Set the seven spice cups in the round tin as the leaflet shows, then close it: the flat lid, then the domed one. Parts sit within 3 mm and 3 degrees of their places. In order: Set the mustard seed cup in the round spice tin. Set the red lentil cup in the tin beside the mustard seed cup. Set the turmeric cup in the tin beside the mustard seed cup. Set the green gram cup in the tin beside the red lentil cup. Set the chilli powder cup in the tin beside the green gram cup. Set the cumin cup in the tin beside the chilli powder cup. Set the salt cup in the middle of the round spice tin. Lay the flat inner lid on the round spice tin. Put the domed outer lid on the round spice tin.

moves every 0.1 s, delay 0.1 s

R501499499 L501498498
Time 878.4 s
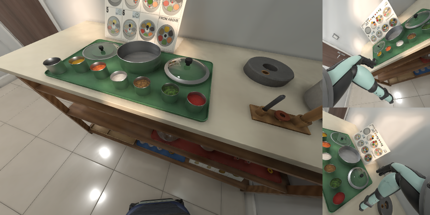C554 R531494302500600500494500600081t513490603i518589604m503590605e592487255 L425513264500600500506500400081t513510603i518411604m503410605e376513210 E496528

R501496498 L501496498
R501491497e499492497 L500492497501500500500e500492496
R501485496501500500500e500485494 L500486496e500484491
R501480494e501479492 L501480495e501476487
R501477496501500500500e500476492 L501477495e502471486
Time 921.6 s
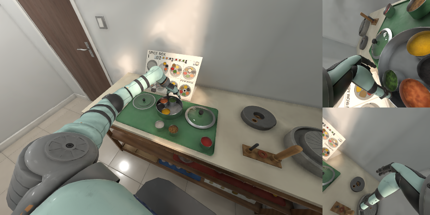C547 R593511310500600500553500585081t513490603i518589604m503590605e600496223 L516625382508596526406499534050t513504605i513418605m505463561e440585329 E532542

L525498446494483501500
L526498443493481500500
L527499442493481500500
L527499442493481500500
L527498442493481499500
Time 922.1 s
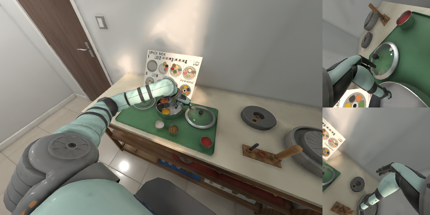C547 R593511310500600500553500585081t513490603i518589604m503590605e600496223 L530625352499598517400499500050t513504605i513418605m505463563e438587328 E532542

L527498442493481498500e524517495
L526499442493481498500e530520492
L525500443493481498500e534520490
L524503448494483498500
L520507455495485498500
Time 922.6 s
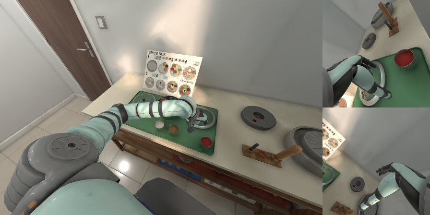C547 R593512310500600500553500585081t513490603i518589604m503590605e600496223 L544626321498600505406500465050t513504605i513418605m505463563e454598323 E532542

L514508468496489498500
L508508481497494499500
L502505491499497499500
hold
hold
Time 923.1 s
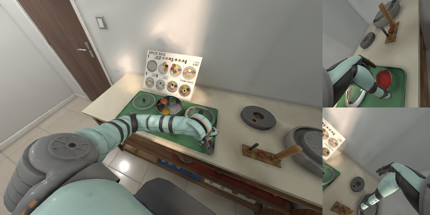C547 R593512310500600500553500585081t513490603i518589604m503590605e599496224 L550630309500600500412500452050t513504605i513418605m505463563e460603318 E532542

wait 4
L499499500
hold
hold
hold
L499504499t500495500i500505500
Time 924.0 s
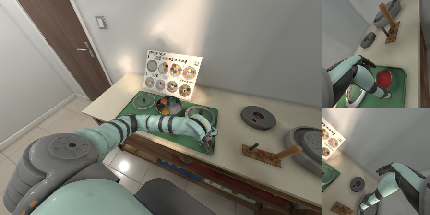C547 R593512310500600500553500585081t513490603i518589604m503590605e599496223 L550630309500600500412500452050t513504605i513418605m505463563e460603318 E532542

L499510499t500489500i500511500
L499510500t500489500i500511500
L499507500t500490500i500510500
L499503499t500490500i500510500
Lt500499500i500502500
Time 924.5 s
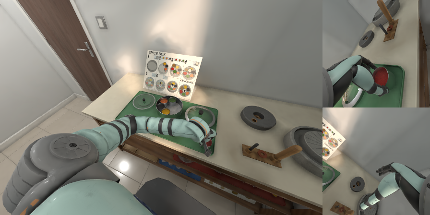C547 R593512310500600500553500585081t513490603i518589604m503590605e599496223 L550634309500600500412500452034t512493605i513429606m505463563e458605317 E532542

Lt501495500i501506500m500500498
L499498500t501491499i501510499m500500497
L499493501i501511499
L497485505500498500500t501488499i501512499m500500497
L491472518500492500500t501487499i501512499m500500497
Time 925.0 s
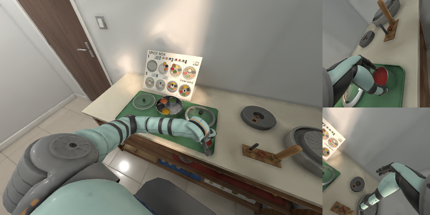C547 R593512310500600500553500585081t513490603i518589604m503590605e599496223 L549632310500600500413500451033t513493604i513430605m505463560e458604318 E532542

L485463532500486500500
L479468547500481500500m500500497
L474479557500477501500
L472489561500474501500
L472495562500474500500m500500498
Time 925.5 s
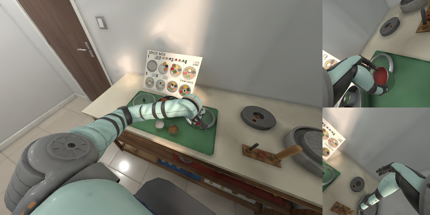C547 R593512310500600500553500585081t513490603i518589604m503590605e600496223 L538619337500600499437499422033t513492604i513430605m505463556e452596324 E532542

L472499562501474500500
L472499561501474500500
L474499557501475500500m500499498
L476499552501478501500
L483500537501484501500
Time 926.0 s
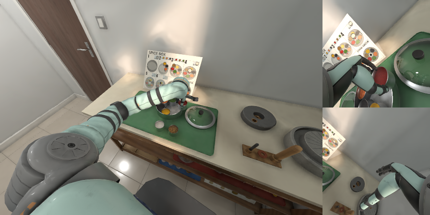C547 R593512310500600500553500585081t513490603i518589604m503590605e600496223 L524619369500600499479499402033t513492604i513430605m505462553e448591327 E532542

L490500521501490500500
L495499509
hold
L500499499
hold
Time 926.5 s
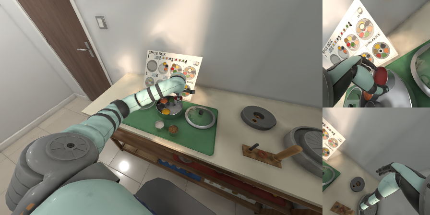C547 R592512310500600500553500585081t513490603i518589604m503590605e600496223 L521619375500600500488500401033t513492604i513430605m505462553e448590327 E532542

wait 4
L500498498
hold
hold
hold
L500500499
L500504499
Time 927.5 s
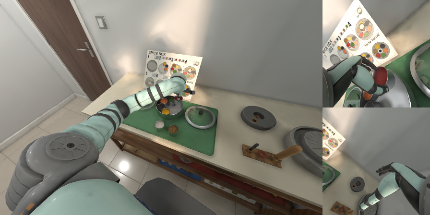C547 R593512310500600500553500585081t513490603i518589604m503590605e600496223 L521619375500600500488500401033t513492604i513430605m505462553e448591327 E532542

L499512499
L499518499
L499522499
L499522499
L500517499
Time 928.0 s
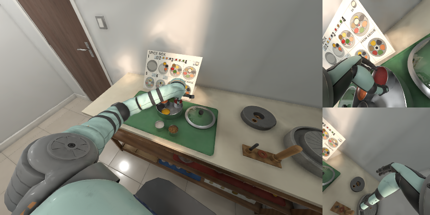C547 R593512310500600500553500585081t513490603i518589604m503590605e600496223 L521629375500600500488500401033t513492604i513430605m505462553e448594325 E532542

L500510499
L500504499
hold
hold
hold
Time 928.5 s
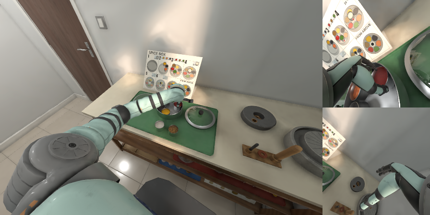C547 R593512310500600500553500585081t513490603i518589604m503590605e600496223 L521634375500600500488500401033t513492604i513430605m505462553e448596324 E532542

L500499499t500491499i501509499
Lt500497500i500503500
Lt500501500i500499500
Lt500501500i500499500
Lt500502500i500498500
L499498499t500502500i500498500
L499493499t500506500i500494500m500500501
L500486499t500509500i500490500m500501505e501493505
L500480498m500502506
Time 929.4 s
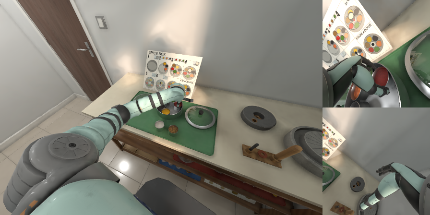C547 R593511310500600500553500585081t513490603i518589604m503590605e600496223 L521631375500600500488500401044t513499604i513423605m505463554e448594325 E532542

L499477496m500501506
L497484488500502500500m500500505
L495492477500505500500
L492497461500509500500m500500503
L489498448500512500500
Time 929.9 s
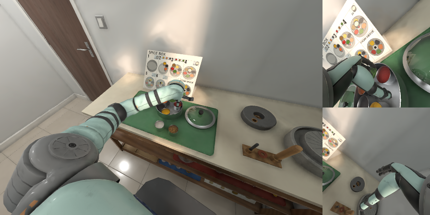C547 R592511310500600500553500585081t513490603i518589604m503590605e599496223 L519625365500600500480500402051t513504604i513418605m505464561e442595324 E532542

L487499440499514500500
L486500437499515501500
L487504439499514501500e478506489
L489509447499512501500
L492510462499509500500
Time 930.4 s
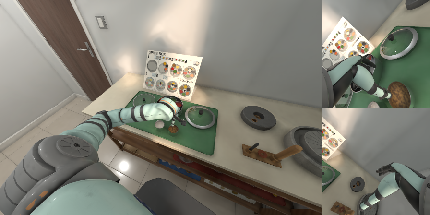C547 R593511310500600500553500585081t513490603i518589604m503590605e600496224 L512627334500600500456500410050t513504604i513418605m505464562e429599318 E532542

L495509477499506500500
L498505489
hold
hold
L500499499
hold
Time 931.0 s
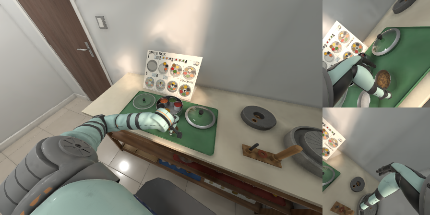C547 R593512310500600500553500585081t513490603i518589604m503590605e600496224 L511629328500600500451500413050t513504604i513418605m505464562e427601316 E532542

hold
L500505499t500496500i500503500
L500510499t500491500i500509500
L499510499t500488500i500512500
L499507499t500488500i500512500
L500503499t500488500i500511500
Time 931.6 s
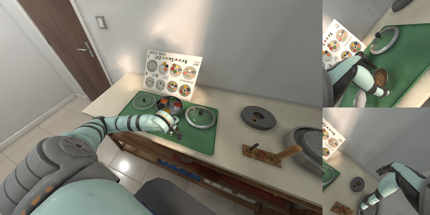C547 R593511310500600500553500585081t513490603i518589604m503590605e600496223 L511634328500600499451499413037t513495604i513427605m505464562e426603314 E532542

Lt500498500i500502500
Lt501494500i501506500m500500498
L500498499t501490499i501511499m500500497
L500493500
L500486502501501500500t501488499i501513499m500500497
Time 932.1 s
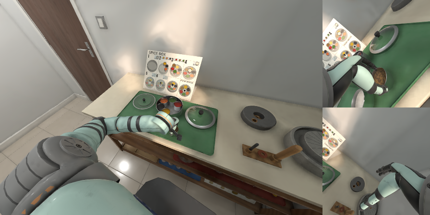C547 R593512310500600500553500585081t513490603i518589604m503590605e600496224 L511633328500600499451500413033t513492604i513430605m505464560e426602314 E532542

L501474510501504500500m500500497
L503464521500508500500
L506467537500514500500m500500497
L508477550500519500500
L507488553500520500500
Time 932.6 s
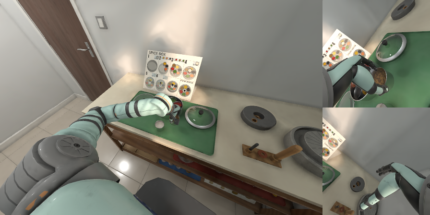C547 R593511310500600500553500585081t513490603i518589604m503590605e600496224 L513620341499600500437499422033t513492604i513430605m506464556e426593321 E532542

L506495549501518499500t500487499m500500498
L505498535501513499500
L503500520501508499500
L501500508m500499498
L500499501
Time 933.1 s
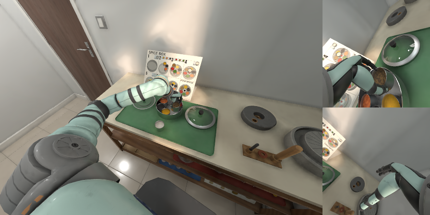C547 R593511310500600500553500585081t513490603i518589604m503590605e600496223 L516619361500600500420500441033t512492604i513430605m506463554e427587325 E532542

hold
hold
hold
L500500499
L500503499500500501500
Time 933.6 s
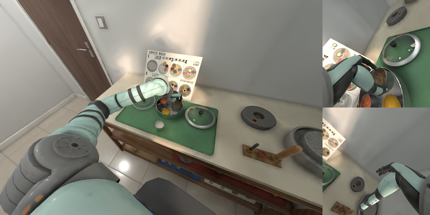C547 R593511310500600500553500585081t513490603i518589604m503590605e600496223 L516619361500600500420500440033t512492604i513430605m506463553e427588325 E532542

L500508499
L500513499
L500516499
L500516498
L499517498
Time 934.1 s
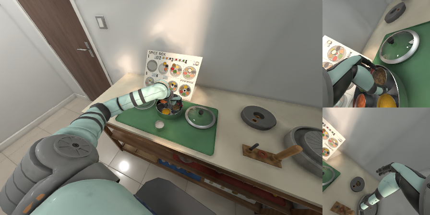C547 R593511310500600500553500585081t513490603i518589604m503590605e600496223 L516627361499600500420500441033t512492604i513430605m506463553e428591323 E532542

L500516499
L500511499
L500506499
L500502499
hold
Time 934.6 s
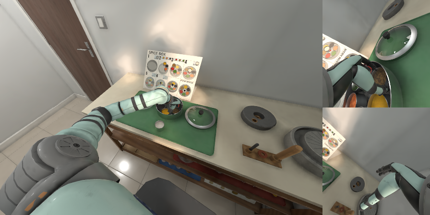C547 R593511310500600500553500585081t513490603i518589604m503590605e600496223 L516633361499600500420500440033t512492604i513430605m506463553e428594321 E532542

hold
L500500499t501491500i500509500
Lt500497500i500503500
Lt500501500i500499500
Lt500501500i500499500
Lt500502500i500498500
L500497499t500502500i500498500
L500492499t500506500i500494500m500500502
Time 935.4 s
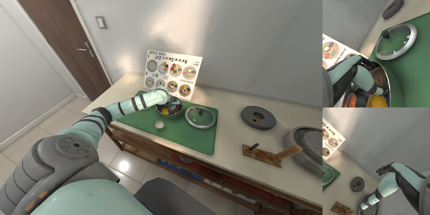C547 R593511310500600500553500585081t513490603i518589604m503590605e600496223 L516634361499600500420500440037t512494604i513428605m506463553e428594321 E532542

L499486499t500510500i500490500m500501505
L499480498t500508500m500500505
L498478497m500500505
L492484491t501501500m500500505
L483492483
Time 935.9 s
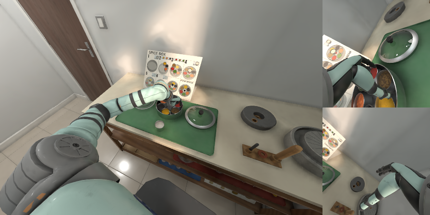C547 R593511310500600500553500585081t513490603i518589604m503590605e599496223 L514625359499600500420500440051t512504604i513418605m506463559e426590323 E532542

L471497472m500500503
L461499462499501499500e457495479
L458503459e455493474
L461507462e459490473
L472508473e472493479
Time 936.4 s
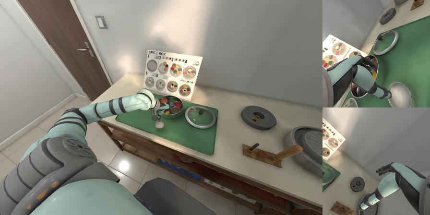C547 R593511310500600500553500585081t513490603i518589604m503590605e600496223 L497626343501600500419501441050t513503604i513418605m506463562e408587314 E532542

L484508484
L493505492
hold
hold
hold
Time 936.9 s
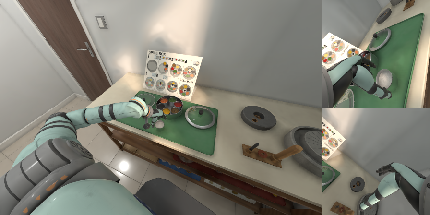C547 R593511310500600500553500585081t513490603i518589604m503590605e600496224 L491629337500600500419500441050t513503604i513418605m506463562e399585307 E532542

hold
L500505498t500494500i500505500
L500511499t500489500i500511500
L501510499t500488500i500511500
L501506499t500489500i500511500
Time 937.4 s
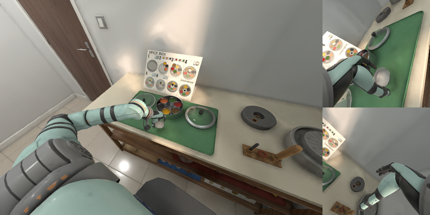C547 R593511310500600500553500585081t513490603i518589604m503590605e600496224 L491633337500600499419500441037t513495605i513427606m506463562e400588306 E532542

L500503499t500494500
Lt500497500i500503500
Lt500493500i501507500m500500498
L500498499t500490499i501511499m500500497
L500494499
L500487499t501488499i501513499m500500497
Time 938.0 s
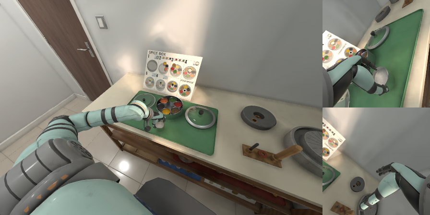C547 R593511310500600500553500585081t513490603i518589604m503590605e600496224 L491633337500600499419500441033t513492605i513429605m506463560e400588306 E532542

L501474501m500500497
L504464507
L509467520m500500497
L515476533
L521486545
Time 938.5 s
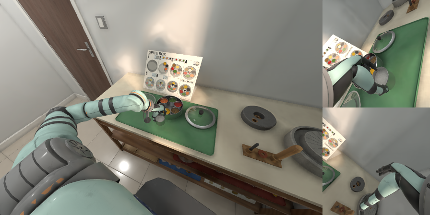C547 R593511310500600500553500585081t513490603i518589604m503590605e600496224 L494620344500600500419500441033t513492604i513430605m506463556e404580315 E532542

L524494553m500500498e537511522
L523498552501499500500e539512520
L521499545e536508517
L515499531e527505511
L508499517502500500500
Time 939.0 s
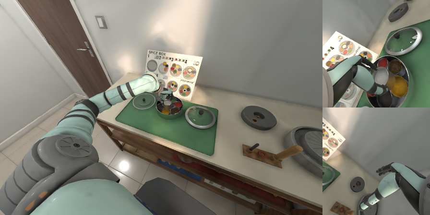C547 R593511310500600500553500585081t513490603i518589604m503590605e599496223 L505618370500600499420499441033t513492604i513430605m506463554e422584324 E532542

L503499507
hold
hold
hold
L500498499
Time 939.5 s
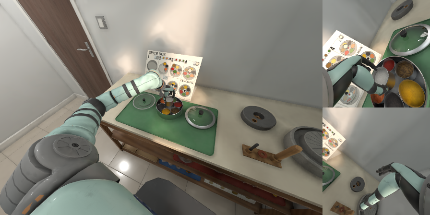C547 R593512310500600500553500585081t513490603i518589604m503590605e600496223 L507619373500600500419500441033t513492604i513430605m506463554e424584325 E532542

hold
hold
L500500499
L500502499499500500500
L500507499
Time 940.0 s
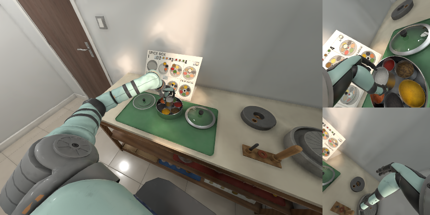C547 R593512310500600500553500585081t513490603i518589604m503590605e600496223 L507619373500600499420500441033t513492604i513430605m506463554e424585325 E532542

L500513499
L500516499
L500517498
L500517498
L500515499
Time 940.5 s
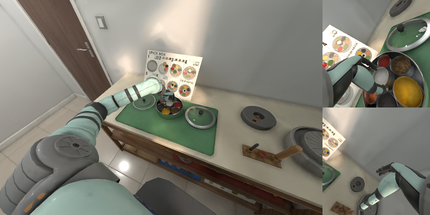C547 R593512310500600500553500585081t513490603i518589604m503590605e600496223 L507629373500600499419499441033t513492604i513430605m506463554e425589323 E532542

L500511499
L500507499
hold
hold
hold
L500499499t501490500i500509500m500499499
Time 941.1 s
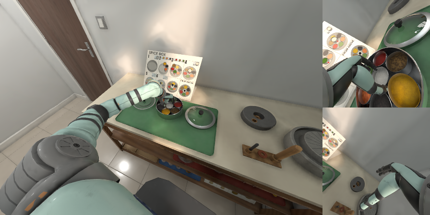C547 R593512310500600500553500585081t513490603i518589604m503590605e600496223 L507633374500600499419500441033t513492604i513430605m506463553e425591322 E532542

L500500499t500497500i500503500m500500499
Lt500501500i500499500m500501500
Lt500501500i500499500m500501501
L500499499t500502500i500498500m500500501
L500497499t500502500i500498500
L500492499t500502500
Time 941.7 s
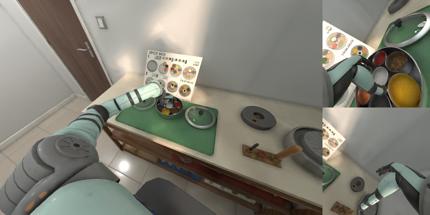C547 R593512310500600500553500585081t513490603i518589604m503590605e600496223 L507633374500600499419499441036t513494605i513428605m506463554e425591322 E532542

L500486498i500498500
L499481499
L497479500m500501503
L489485504m500500505
L477493510m500500505
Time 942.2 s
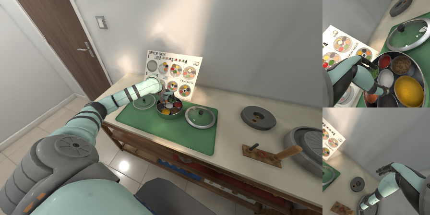C547 R593512310500600500553500585081t513490603i518589604m503590605e600496223 L506626374500600499419500441038t513496605i513426605m506464555e424588323 E532542

L462498517m500500505
L450499523t500499500m500500504
L443499527501500500500
L441501528e484496492
L445508526
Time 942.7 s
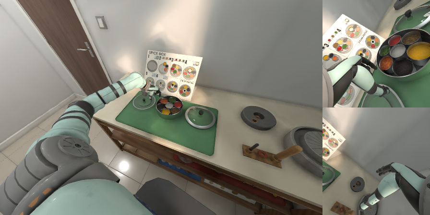C547 R593512310500600500553500585081t513490603i518589604m503590605e600496223 L478626388501600500419500441038t513495605i513426605m506463562e412582319 E532542

L452514522
L466514515
L480512508
L492506503
L498501500
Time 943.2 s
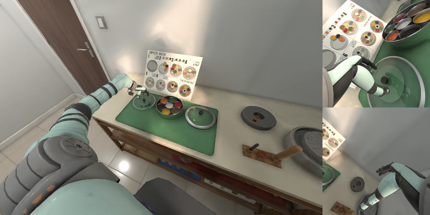C547 R593512310500600500553500585081t513490603i518589604m503590605e600496223 L461633396501600500419500441038t513495605i513426605m506463562e411584317 E532542

L500498499
hold
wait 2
L500502498t500495500i500505500
L500506498t500490500i500511500
L500508499t500489500i500511500
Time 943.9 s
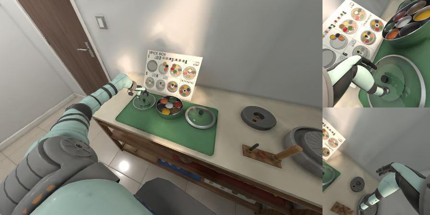C547 R593512310500600500553500585081t513490603i518589604m503590605e600496223 L461634396500600500419500441035t513493605i513428605m506463562e411585317 E532542

L501507499t500490500i500512500
L501504498t499491500i500513500
L500501498t500491500i501513500
L500499499t500490500
Lt500489500i501507500
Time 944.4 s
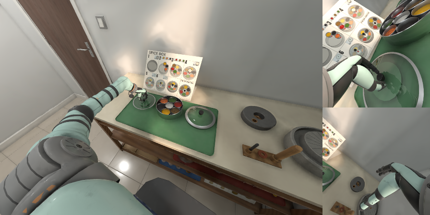C547 R593512310500600500553500585081t513490603i518589604m503590605e600496223 L461637396500600500419500441014t513480605i513445606m506463562e412587317 E532542

Lt500499499i500504499
Lt500496498i501509497m500500498
Lt501492496i502514494m500500497
Lt501490497i502511496
L501493498t502486496i502512496m500500497
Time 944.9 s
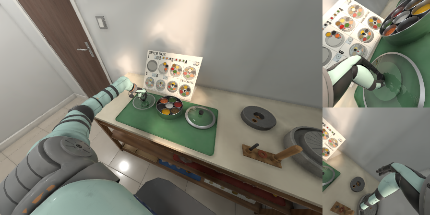C547 R593512310500600500553500585081t513490603i518589604m503590605e600496223 L461638396500600500419500441008t513478604i513451605m506463560e412587317 E532542

L501486498i502511497m500500497
L501474498
L505467496t501487497i502512496m500500497
L515472491
L527483486
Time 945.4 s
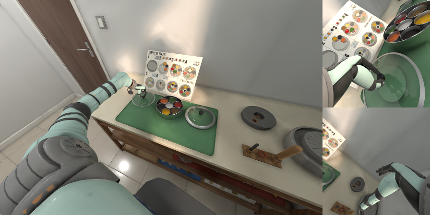C547 R593512310500600500553500585081t513490603i518589604m503590605e600496223 L463627395500600500420500441007t513477604i514450606m506463556e410581318 E532542

L541491480m500500498
L552496474
L557498471
L557498471t502488497m500499499
L553498473
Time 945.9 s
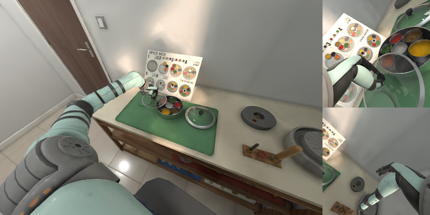C547 R593512310500600500553500585081t513490603i518589604m503590605e600496223 L488624383500600500420500441007t512477604i514450606m506463554e416583321 E532542

L547497476
L533497482
L519498489
L508498495
hold
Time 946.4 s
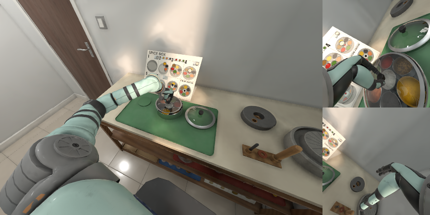C547 R593512310500600500553500585081t513490603i518589604m503590605e600496223 L507624374500600500420500441008t513477604i514450606m506462553e424586324 E532542

hold
hold
hold
L500499499502500499500
L499501499503500498500
